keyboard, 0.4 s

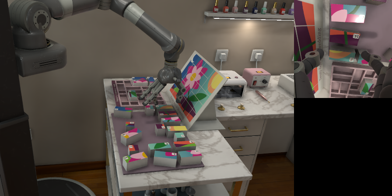R 138 613 1227, 1 100 1, -96 1 -28, 91, tips 0 -59 176, 30 122 159, 0 56 178, -30 123 158. Base. Camera 717, 3 44 90, 100 -6 0

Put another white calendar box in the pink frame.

> d4 f12 s23 e5
